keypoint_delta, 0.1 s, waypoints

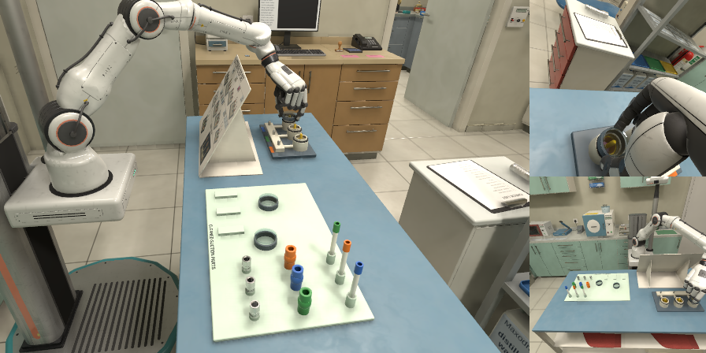R 109 468 1228, 0 100 0, 86 0 -51, 26, tips 21 34 177, 21 100 178, 9 64 89, -15 61 79, -31 59 72. Base. Camera 541, 2 52 86, 100 -4 0

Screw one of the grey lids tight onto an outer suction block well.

R500500501519500496481499498t502515497i502485497m500500501r500501500l501499501 B500500500
